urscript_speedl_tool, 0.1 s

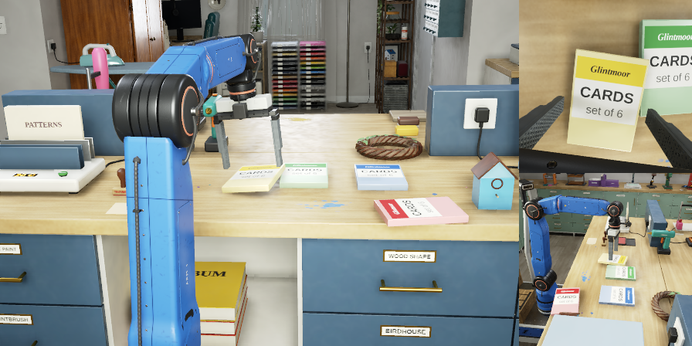R -30 426 1440, 11 99 -1, 96 -10 -28, 128. Camera 1364, -1 30 95, 100 3 0

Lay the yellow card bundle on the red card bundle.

speedl(in_tool([0.001, 0.000, 0.063, -0.05, -0.04, -0.01]), a=5)
rq_move(0)
